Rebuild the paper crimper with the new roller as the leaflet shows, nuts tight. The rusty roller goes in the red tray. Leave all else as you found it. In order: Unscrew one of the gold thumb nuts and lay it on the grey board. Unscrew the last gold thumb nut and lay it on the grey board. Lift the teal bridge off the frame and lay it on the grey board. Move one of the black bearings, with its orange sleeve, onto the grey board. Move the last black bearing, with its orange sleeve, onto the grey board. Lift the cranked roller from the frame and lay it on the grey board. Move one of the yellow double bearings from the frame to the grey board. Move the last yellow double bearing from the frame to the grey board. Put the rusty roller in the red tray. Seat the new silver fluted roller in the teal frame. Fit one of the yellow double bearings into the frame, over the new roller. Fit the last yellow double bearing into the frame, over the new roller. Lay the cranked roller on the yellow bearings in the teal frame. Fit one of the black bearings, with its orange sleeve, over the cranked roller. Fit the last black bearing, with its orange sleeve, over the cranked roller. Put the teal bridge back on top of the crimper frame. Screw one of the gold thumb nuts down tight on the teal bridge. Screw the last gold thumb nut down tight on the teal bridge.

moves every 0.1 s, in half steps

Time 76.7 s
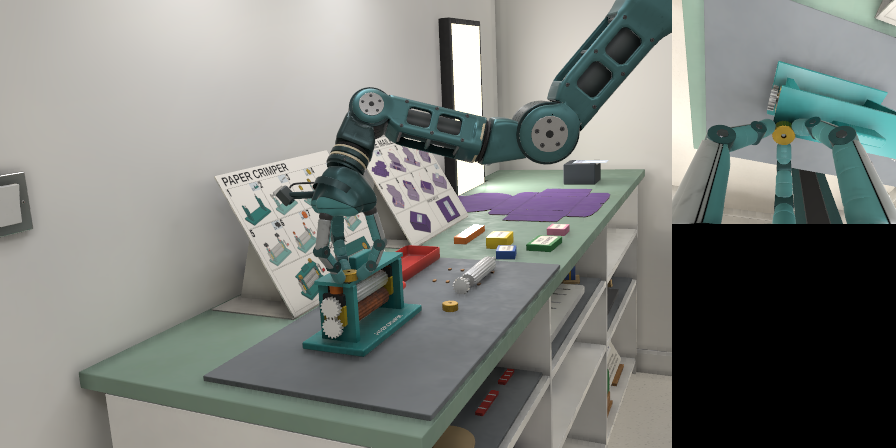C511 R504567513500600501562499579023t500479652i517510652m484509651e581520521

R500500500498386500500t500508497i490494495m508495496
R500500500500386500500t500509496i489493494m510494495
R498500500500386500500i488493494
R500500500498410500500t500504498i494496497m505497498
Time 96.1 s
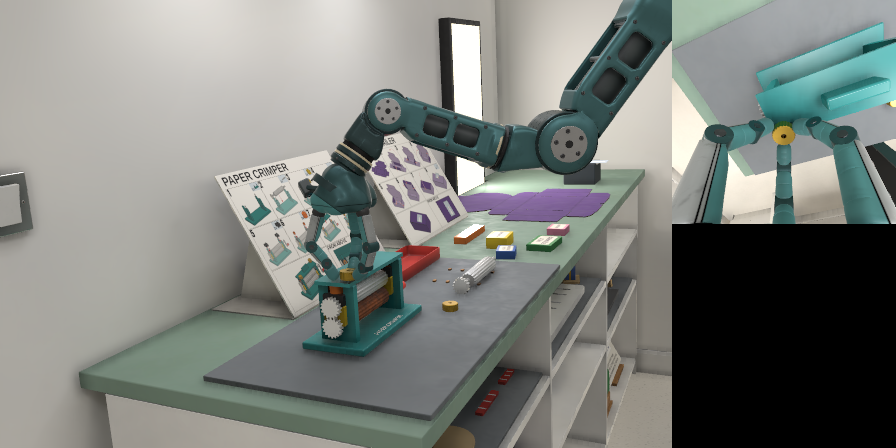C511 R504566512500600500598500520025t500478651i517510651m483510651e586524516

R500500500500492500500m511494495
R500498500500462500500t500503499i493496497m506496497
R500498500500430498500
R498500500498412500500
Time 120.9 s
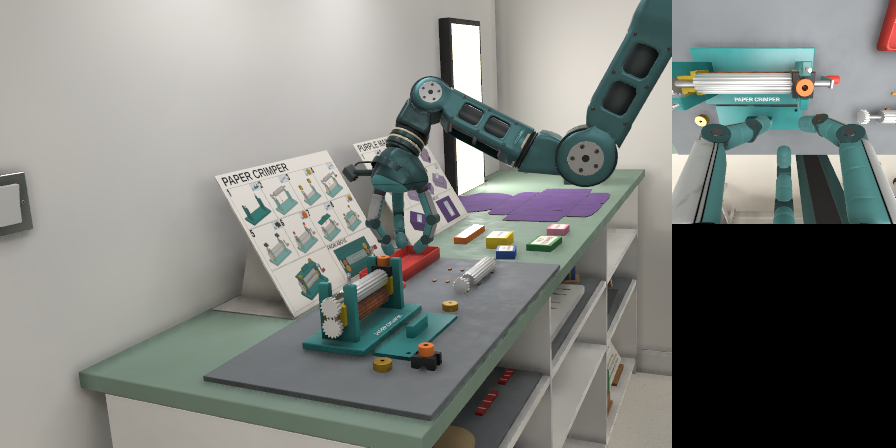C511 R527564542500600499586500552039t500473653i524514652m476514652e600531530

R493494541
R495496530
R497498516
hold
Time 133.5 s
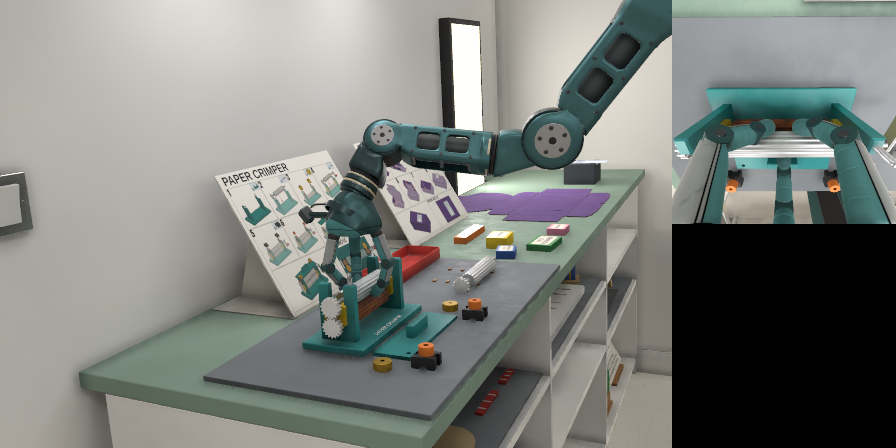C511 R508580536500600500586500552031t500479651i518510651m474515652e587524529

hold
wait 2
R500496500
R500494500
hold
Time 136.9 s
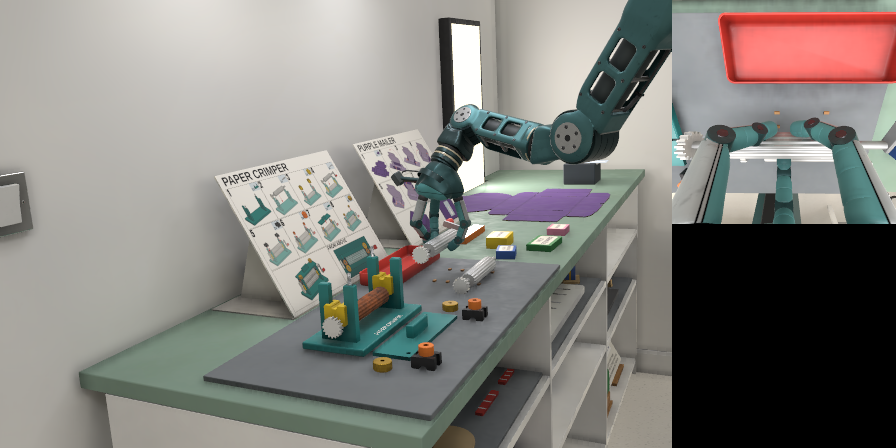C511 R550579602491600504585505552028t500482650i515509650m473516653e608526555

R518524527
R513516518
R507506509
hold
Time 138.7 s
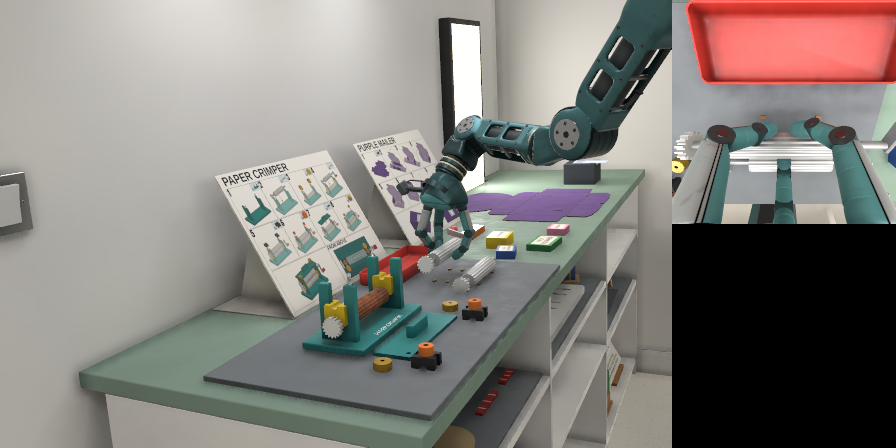C511 R552585606491600505585505552028t500482650i515509650m473516653e609525558

R498524500502500502500
R498528498
R500526500
R500522500
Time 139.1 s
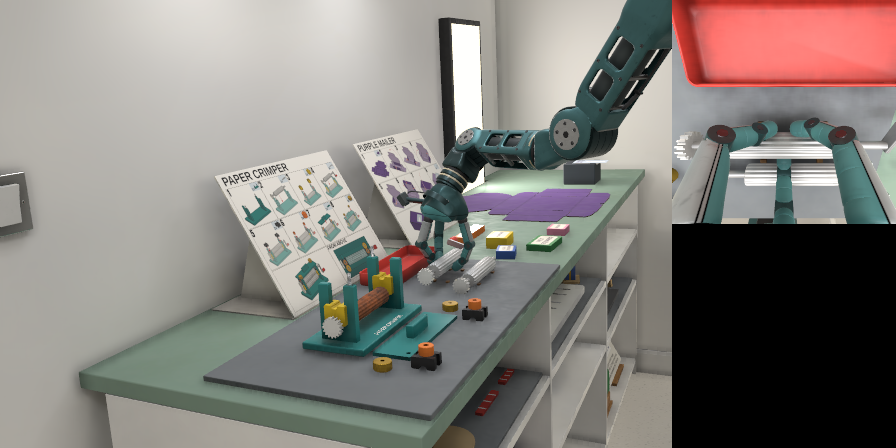C511 R552591606490599505585505552028t500482650i515509650m473516653e609525558

R500518500
R500514500
R500512500
hold
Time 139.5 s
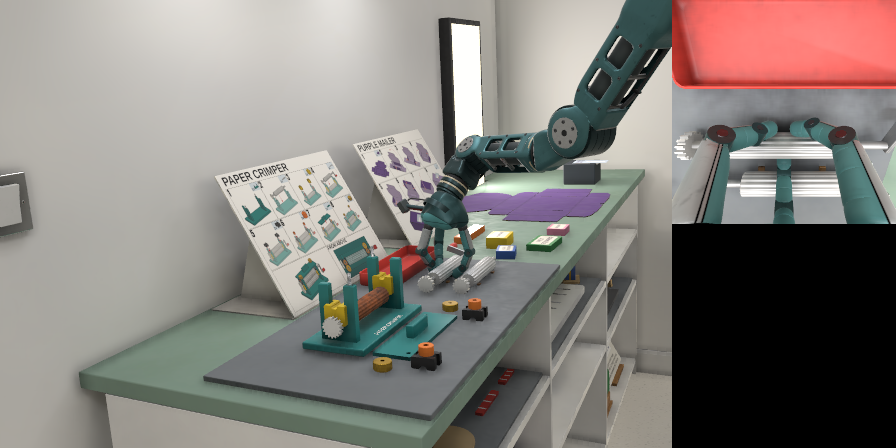C511 R551594606490599505585506552028t500482650i515509650m473516653e608524558

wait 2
R500500500t500505498
Rt500501499i495497497m514492494
Rt500493502i505503501m506497498
Rt500487503i512507503m500500499
Rt500487503i513507503m499500500
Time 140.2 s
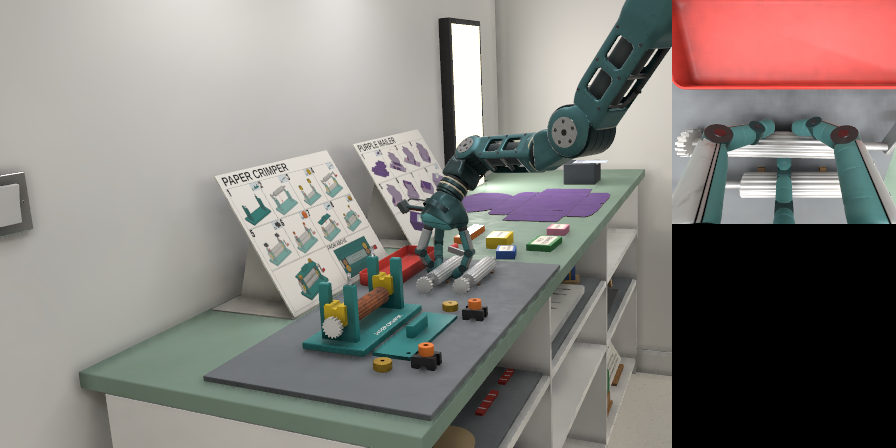C511 R551594606490599505585505552035t500476651i519511651m473516652e608524559

Rt500489502i511507502
R500498498t500496500i505503500
R500490498t500499500i501500500
R500478500t500502500
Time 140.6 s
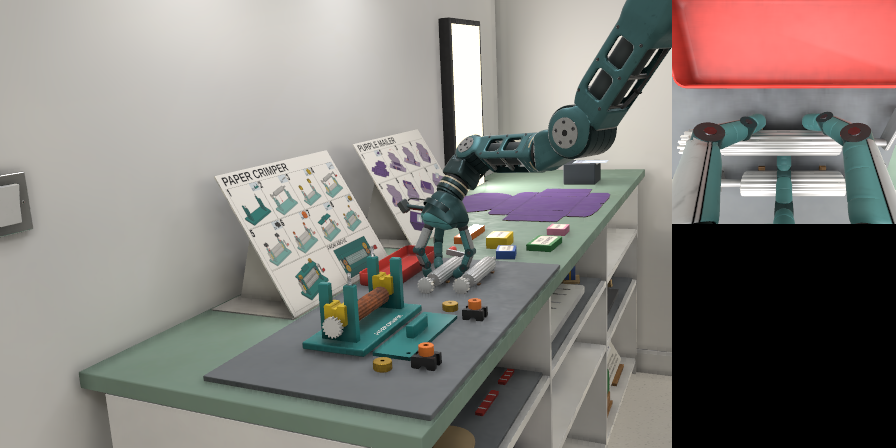C511 R552593606490599505585505552050t500467653i529517653m472516653e608524558

R500464500m501499500
R499452496t500503500i498499500
R494446485t500503499i496498499m504498499
R487446469498500498500t500507498i491495497m509495497
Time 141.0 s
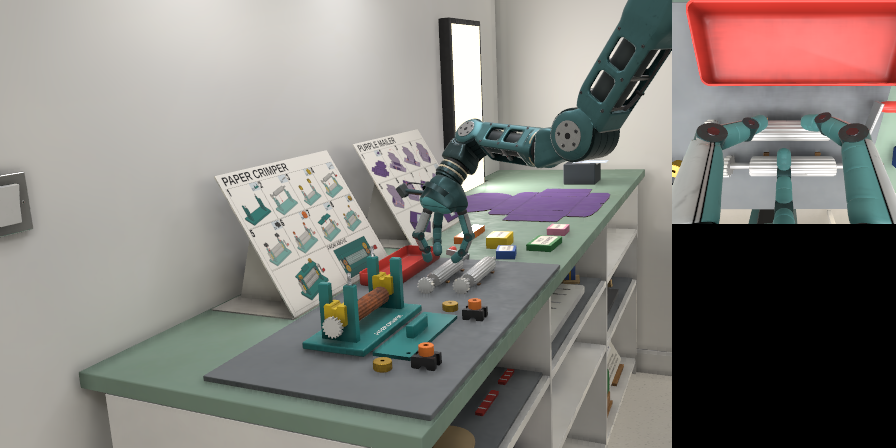C511 R551584605490599506585506552045t500470653i527516653m473516653e609526556

R476446449t500502499i498499499m502499499
R467450432497500495500t500506499i494496498m506496498
R461456415497500495500t500498501i503502502m497502502
R457458406497500495500
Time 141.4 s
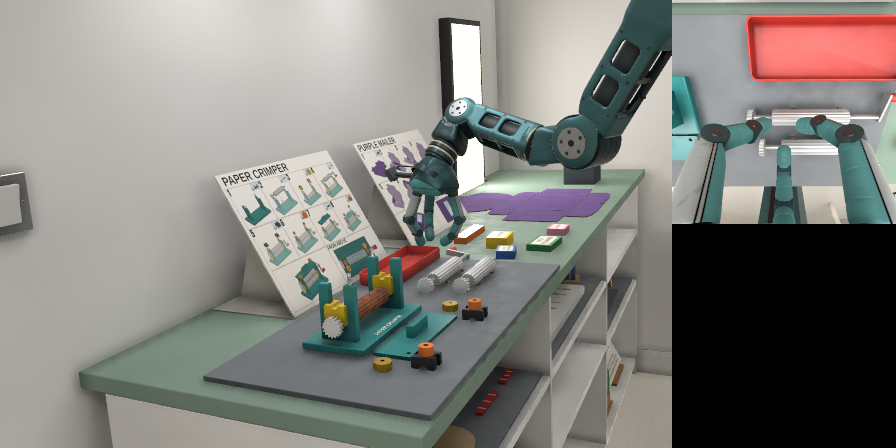C511 R545574592493600504585504552034t500475651i521512651m478513651e607528550

R457466402497500495500
R455470403497500495500m499501500
R453474401497500495500
R455476405497500495500
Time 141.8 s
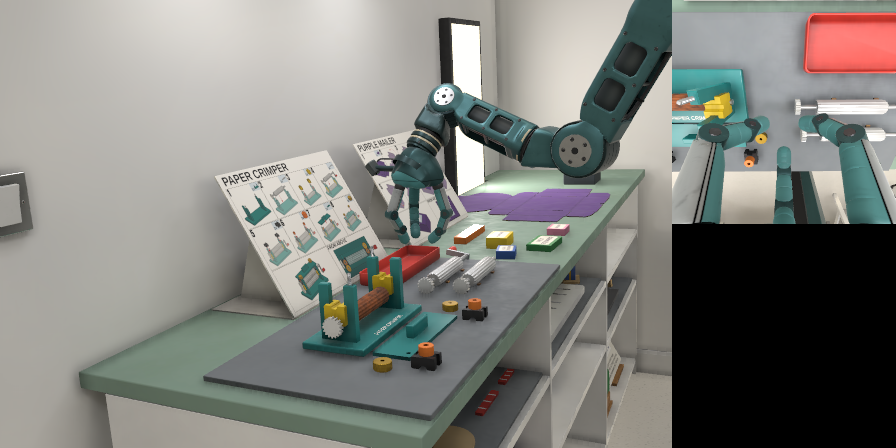C511 R536567571496600503585502552041t500472652i525514653m475514652e604530541

R460480412497500495500
R464484421
R470488436498500498500
R476492449
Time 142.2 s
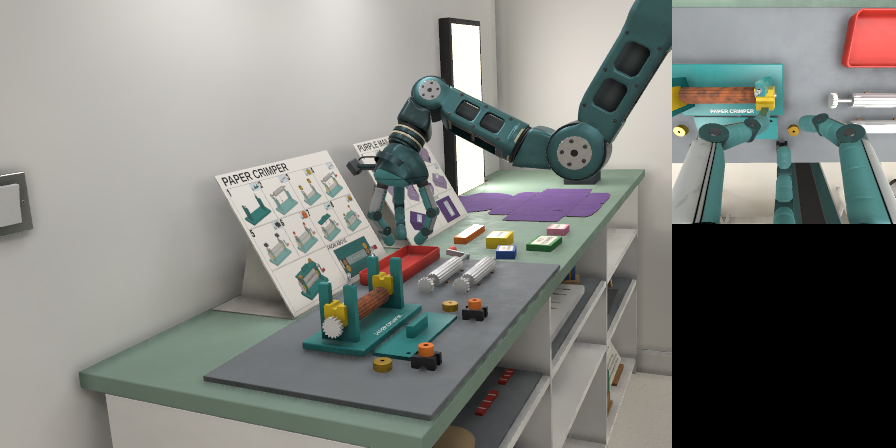C511 R528564555499600501586500552041t500472652i525514653m475514652e599530535

R481494465498500498500
R490498476
R494498487498500500500
R499500496
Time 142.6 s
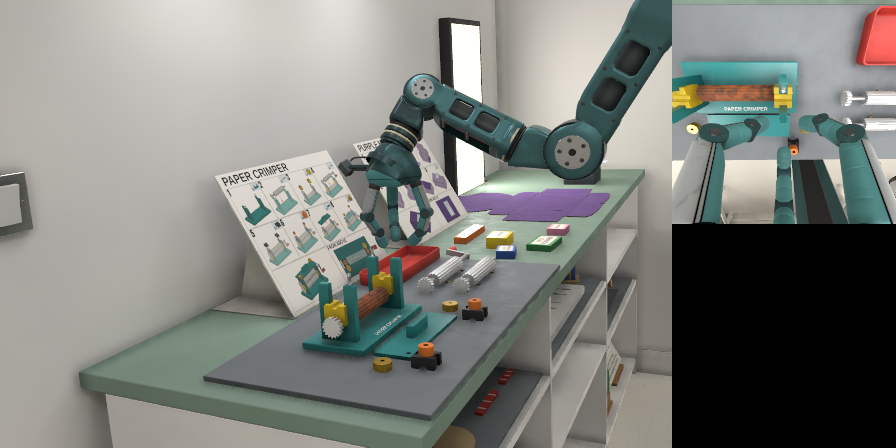C511 R526563549500600501586500552041t500472652i525514653m475514652e598529534

hold
hold
hold
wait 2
R500506500
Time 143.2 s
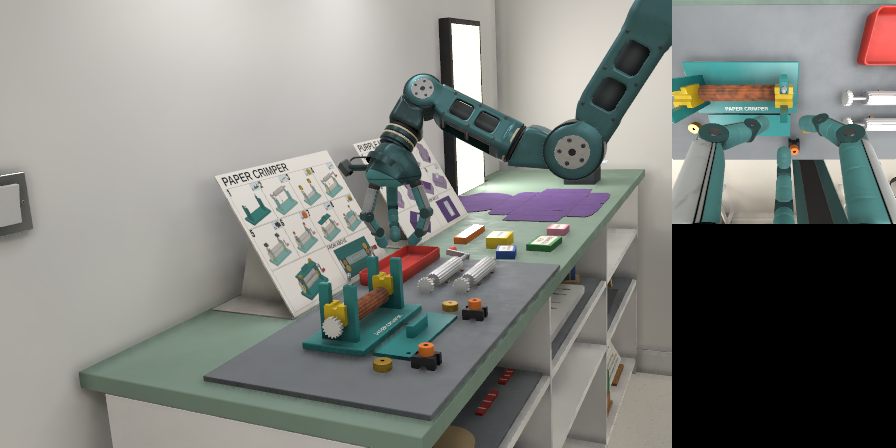C511 R526563549500600500586500552041t500472652i525514653m475514652e598529534

R500512498
R502522498
R502528500
R500536500
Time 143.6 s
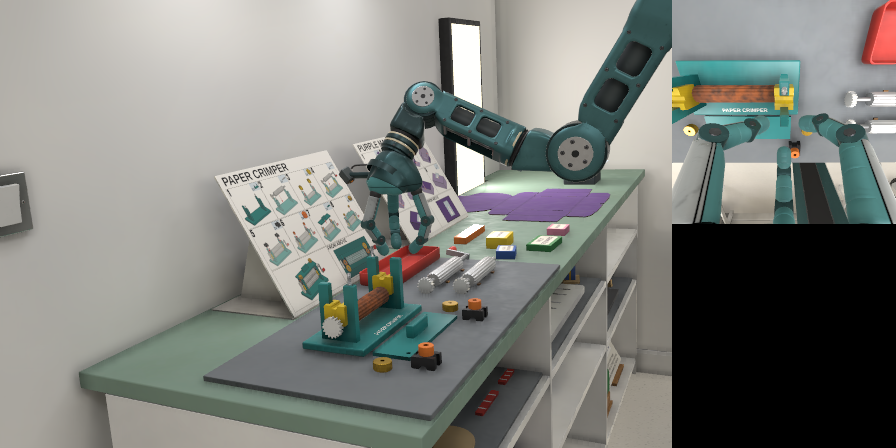C511 R526566549500600500586500552041t500472652i525514653m475514652e599530533

R498540500
R500542500
R500540500
R502534500
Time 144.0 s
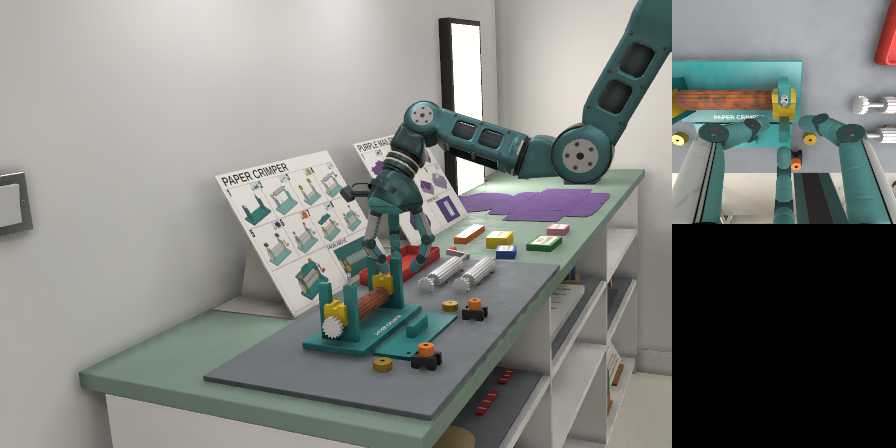C511 R526576549500600500586500552041t500472652i525514653m475514652e600531532

R500526500
R500518500
R500512500
R500508500
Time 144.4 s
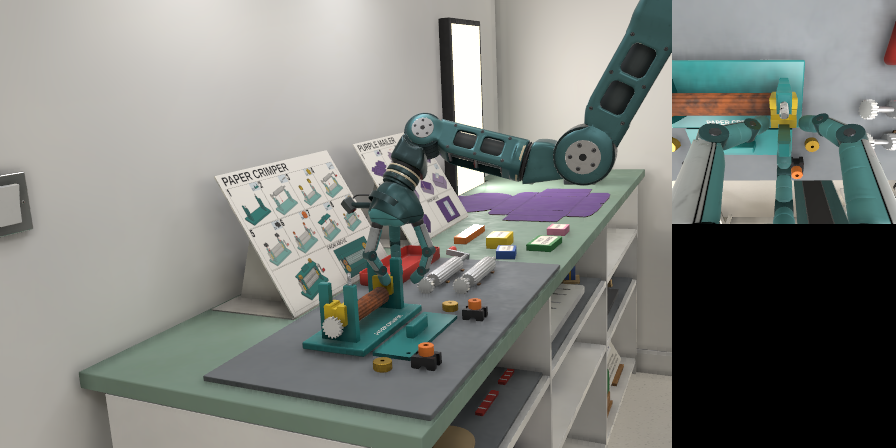C511 R526580549500600500586500552041t500472652i525514653m475514652e601531532

hold
hold
Rt500502500i497498500m502499500
Rt500505500i495497500m504498500
hold
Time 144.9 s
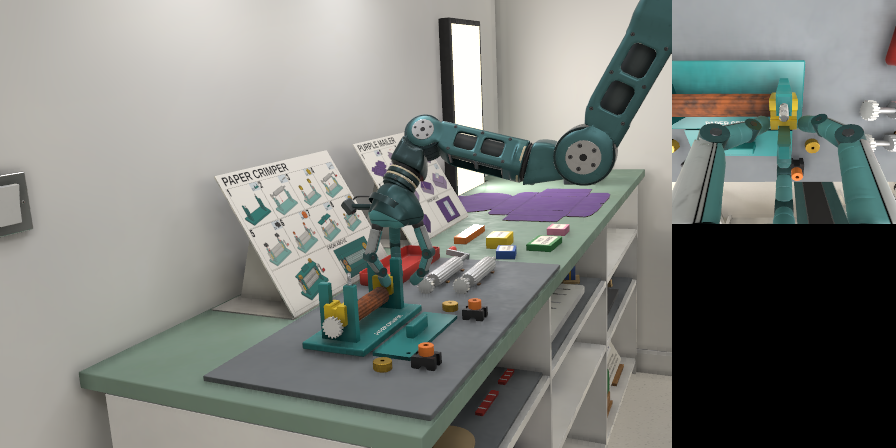C511 R526580549500600500586500552037t500473652i523513653m477514652e601531532

Rt500505500i495497500m504498500
Rt500499500i499500499m504498500
Rt500502500i497498499m501499500
Rt500505498i493496497m504498498
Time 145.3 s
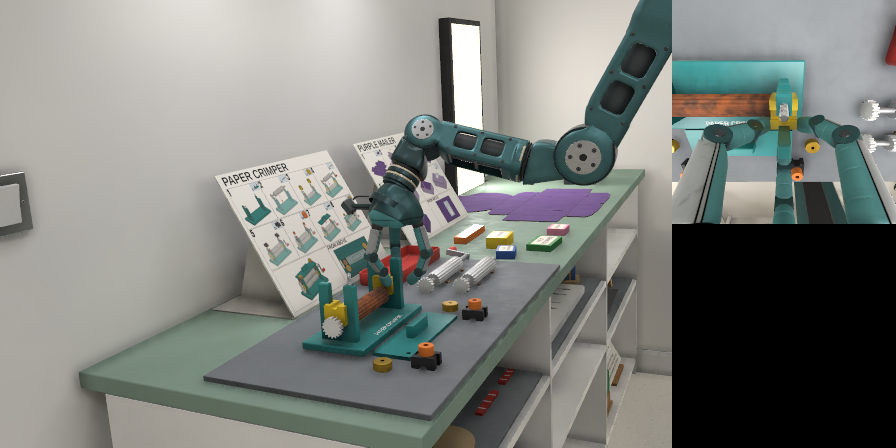C511 R526580549500600500586500552032t500474653i521512653m481511652e601531532

Rt500510496i489494495m508496496
Rt500510496i488493495m509495496
Rt500510496i488493495m507496497
hold
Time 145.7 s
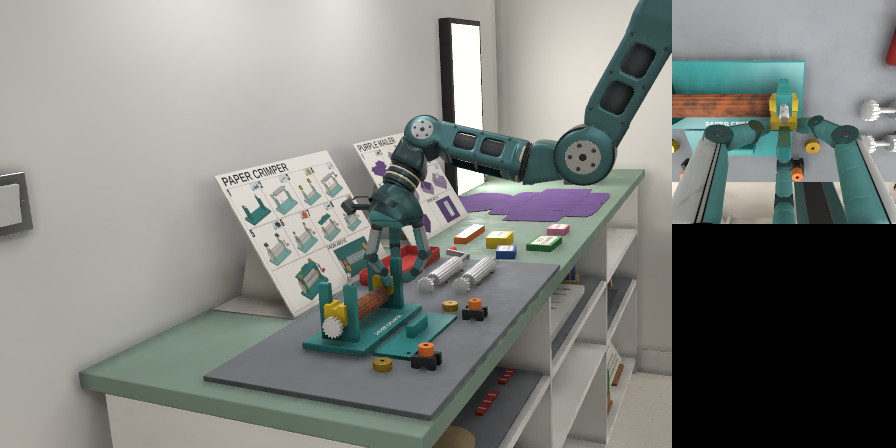C511 R526580549500600500586500552024t500476652i520512652m489507648e601531532

hold
R500490498
R500478498
R500466500
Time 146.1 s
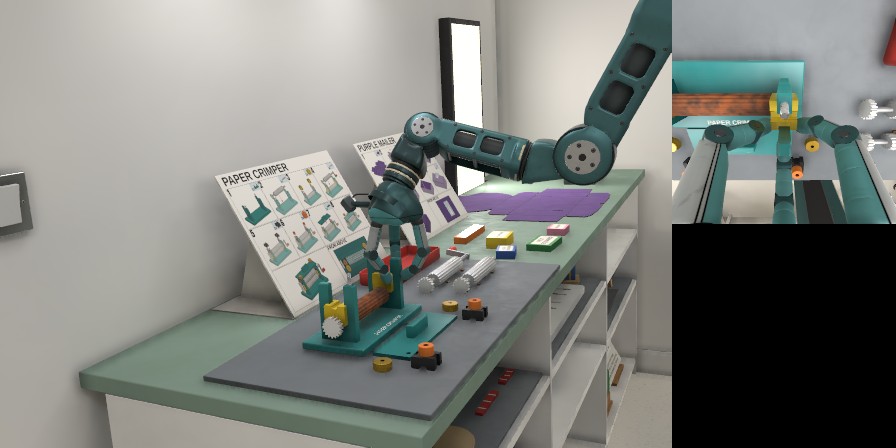C511 R526578549500600500586500552023t500476652i520512653m490506648e601531532

R502460500
R502456500
R500454500
R500454498
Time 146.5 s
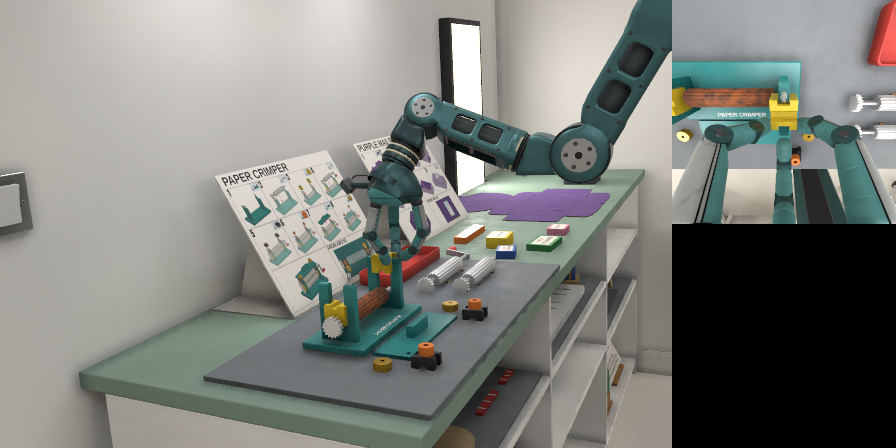C511 R526571549500600500586500552023t500476652i520512653m490506648e599530533

R502456498
R505460495
R510466487
R522476475
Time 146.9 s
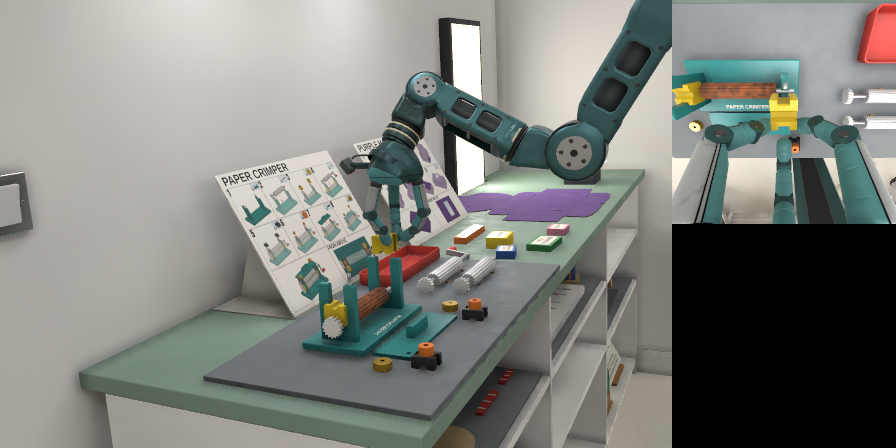C511 R527561548499600500586500552023t500476652i520512653m490506648e598530533

R536486465
R546500453
R554514444
R561530437
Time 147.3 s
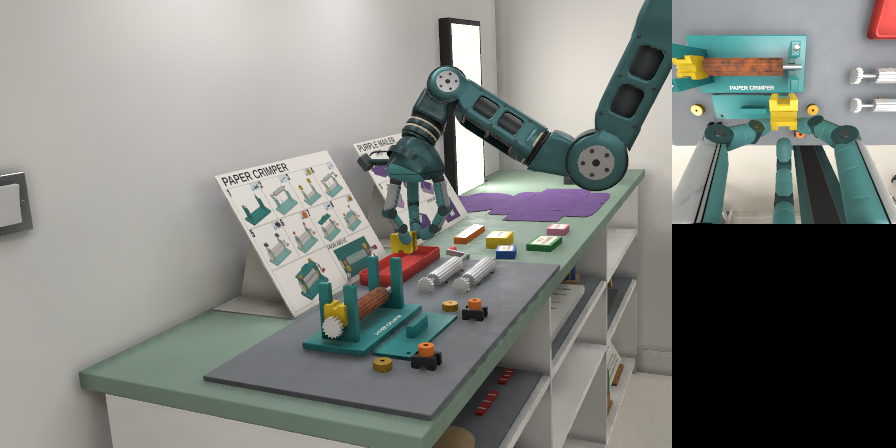C511 R536561539499600500586500552023t500476652i520512653m490506648e606534528

R564542433
R561556437
R554564442
R544568454
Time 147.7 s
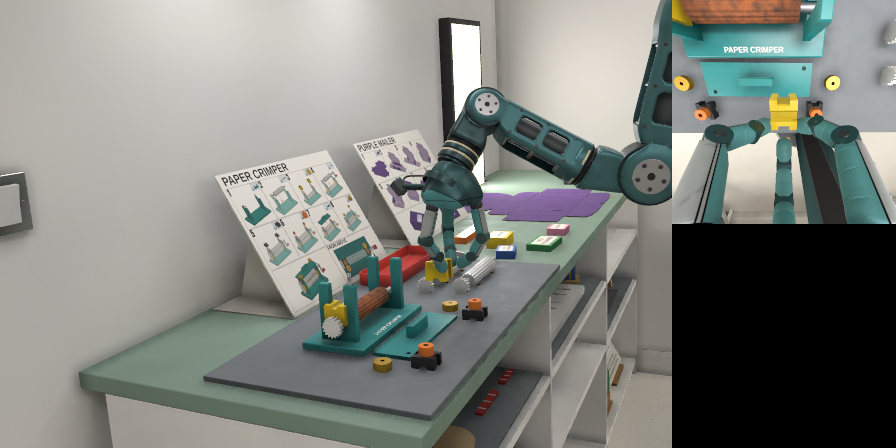C511 R548572526500600500586500552023t500476652i520512653m490506648e623539520

R532570467
R522566479
R512556488
R505542493
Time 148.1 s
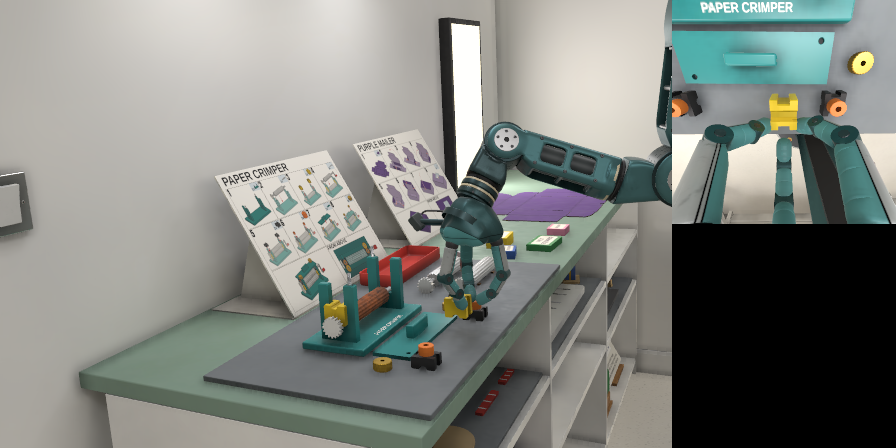C511 R553585521500600500586500552023t500476652i520512653m490506648e632540518

R503532496
R502522500
R500516500
R500508500
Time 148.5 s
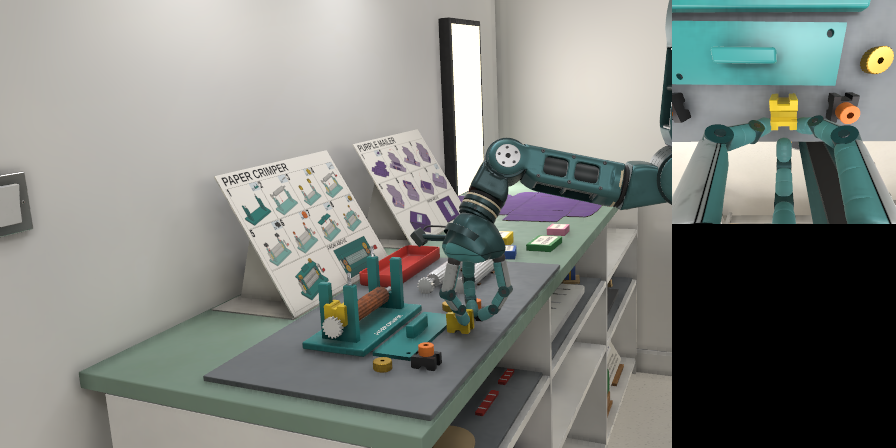C511 R553590520500600500586500552023t500476652i520512653m490506648e633540517

hold
hold
Rt500507497i491494496
Rt500502499i497498499
Rt500499500i501500500
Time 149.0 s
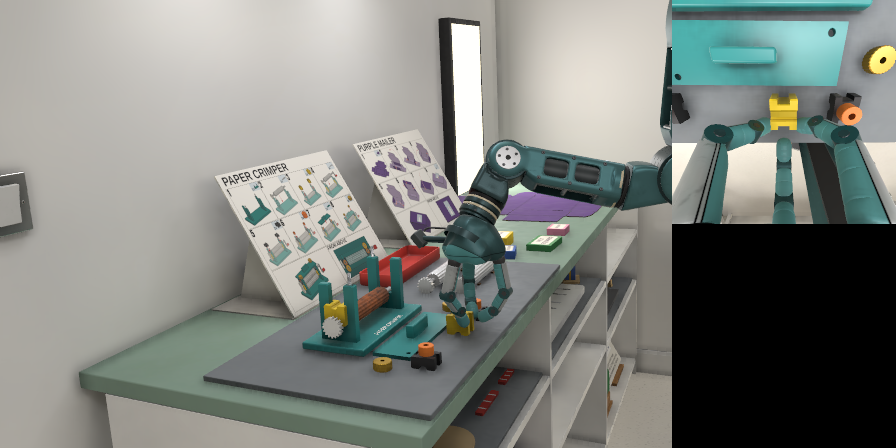C511 R553591520500600500586500552023t500475652i521512653m490506648e633540517

Rt500499500i501501500m499501500
Rt500498500i502501500m498501500
Rt500498500i502501500m497502501
Rt500497500i502501500m497502501
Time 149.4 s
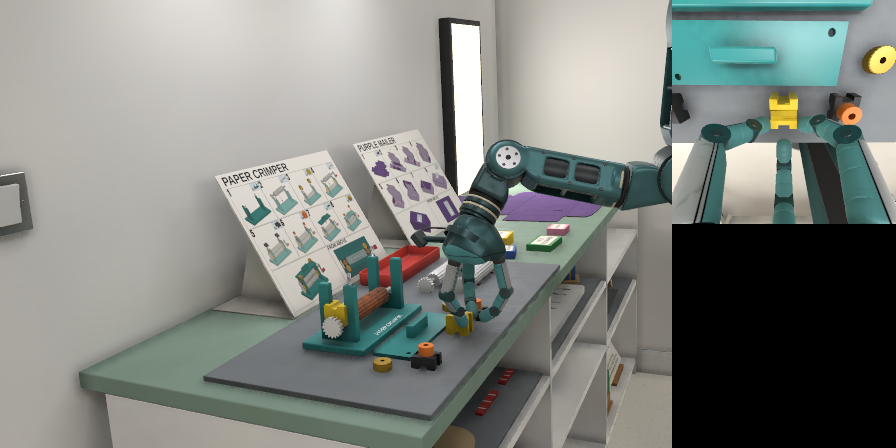C511 R553591520500600500586500552028t500473652i523513653m488507648e633540517

Rt500498500m496503501
Rt500500499m492504503
R500494500t500501500m492505503
R500484500m492504503
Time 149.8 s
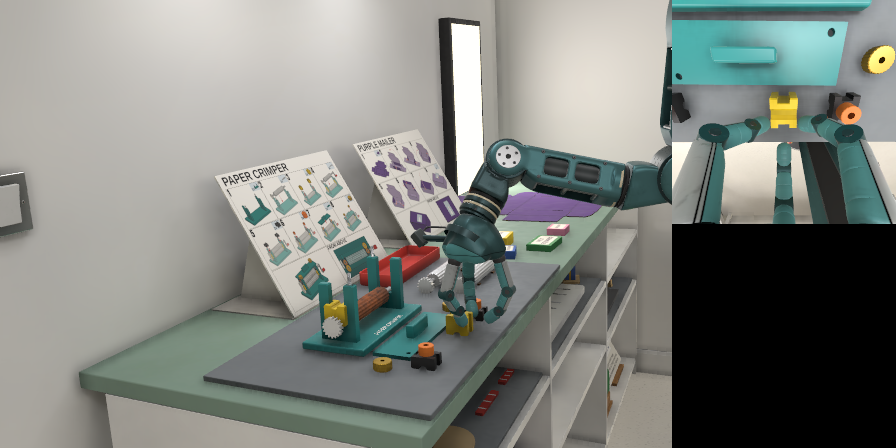C511 R553590520500600500586500552035t500472652i524514653m482511651e633540517

R498470500
R498458500m497502501
R488446498t500499500i501501499m497502500
R472440495m498501500
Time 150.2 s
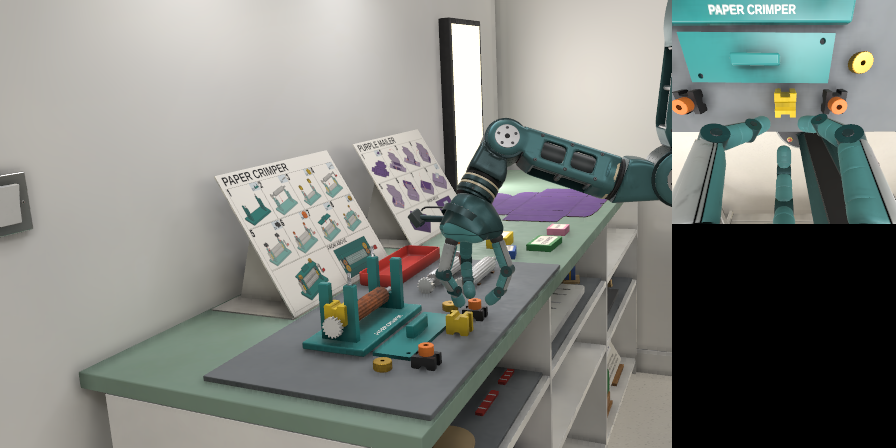C511 R553582520500600500586500552038t500472652i524514653m477513652e631540518

R451438492
R431440489
R415446486
R405452485
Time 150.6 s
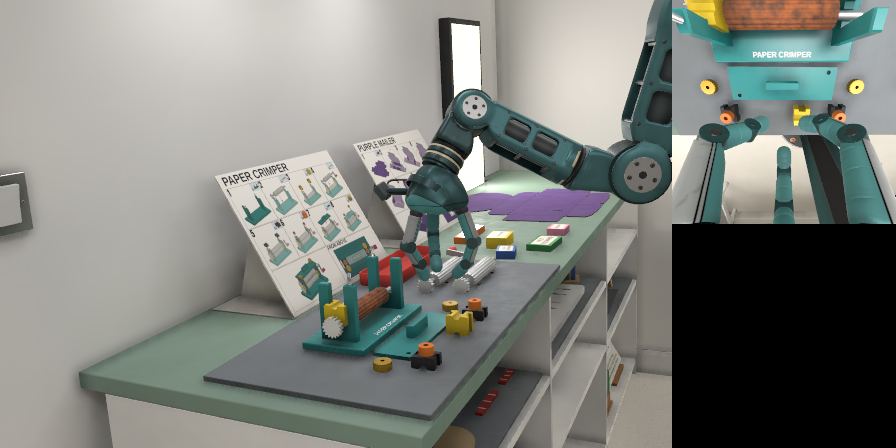C511 R537569518500600500586500552040t500472652i525514652m476514652e615538520

R402458482
R400466482
R406474483
R417482486
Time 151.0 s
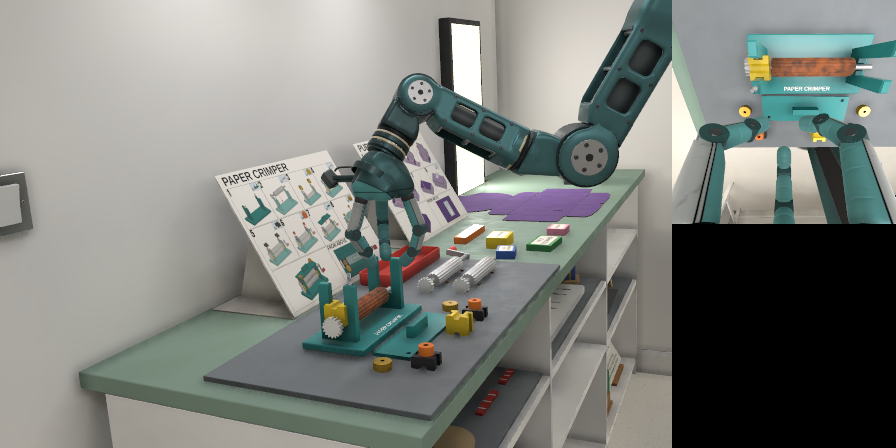C511 R519563514501600500586499552040t500472652i525514652m476514652e595530520

R431490489
R443498491
R459504493
R474510496
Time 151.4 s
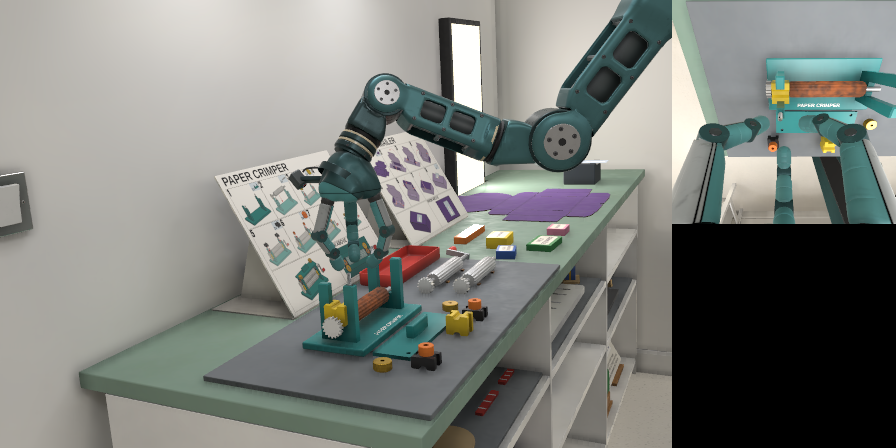C511 R506562512500600500586500552040t500472652i525514652m476514652e585523519

R486510498
hold
hold
hold
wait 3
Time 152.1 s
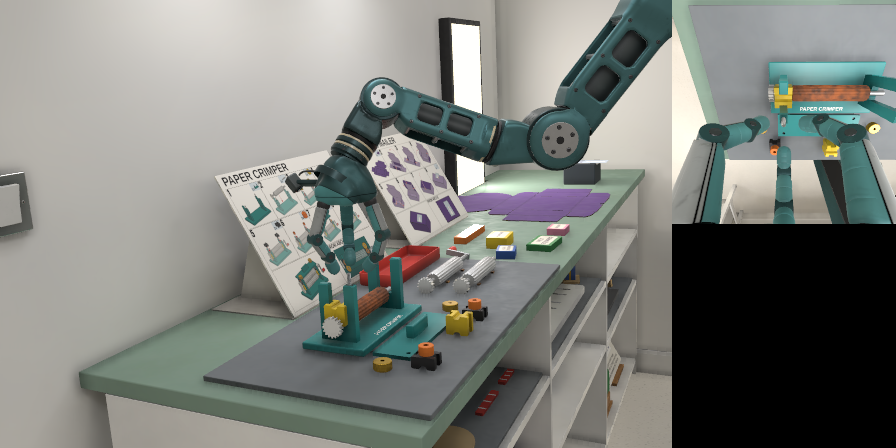C511 R505563512500600500586500552040t500472652i525514652m476514652e584523519

R500506498
R500512498
R500520498
R500528498
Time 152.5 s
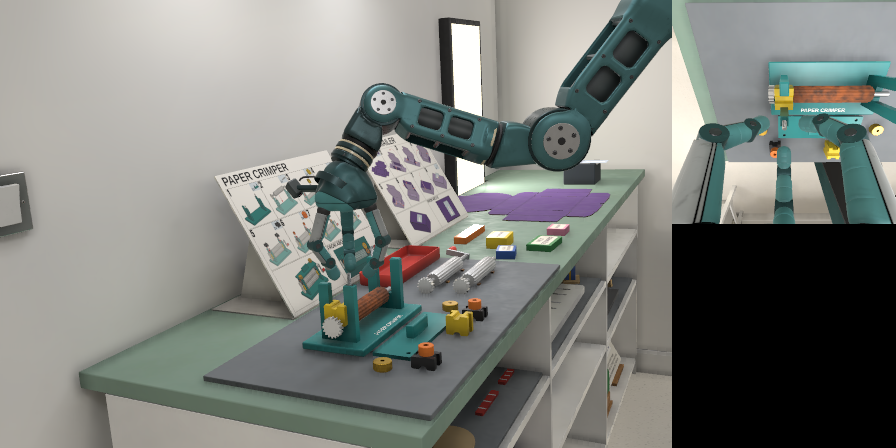C511 R505566512500600500586500552040t500472652i525514652m476514652e585523519

R502538498
R500542500
R500544500
R500540500
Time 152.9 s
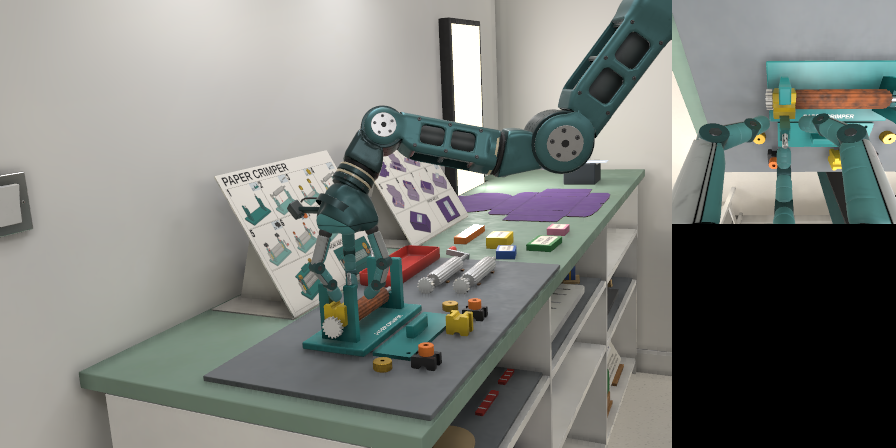C511 R505575512500600500586500552040t500472652i525514652m476514652e586524519

R502532500
R500524500
R500518500
R500514500
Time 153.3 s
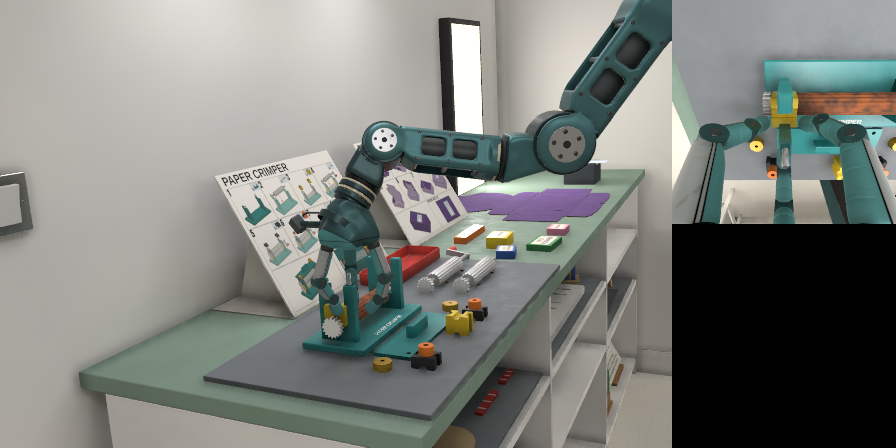C511 R505579512500600500586500552040t500472652i525514652m476514652e587524519

hold
hold
hold
Rt500505500i496498500m503498500
hold
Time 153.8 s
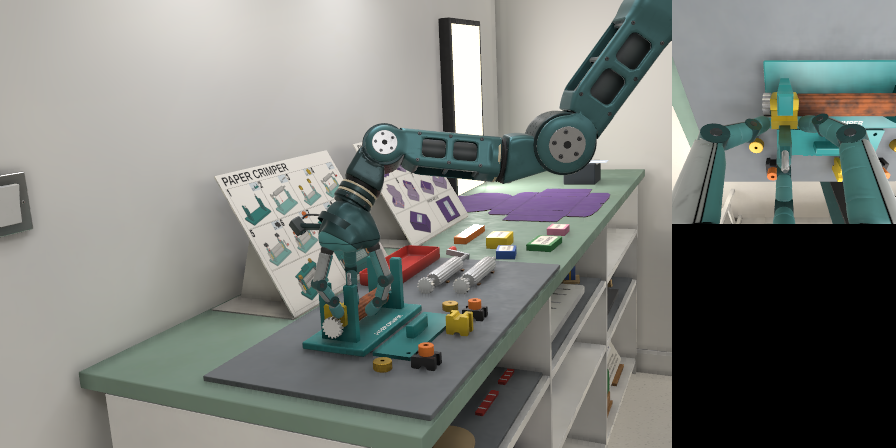C511 R505580512500600500586500552037t500474652i524514652m477513652e587524519

Rt500505500m503498500
Ri499500500m503498500
Rt500500499i501500500m503498501
Rm503498501
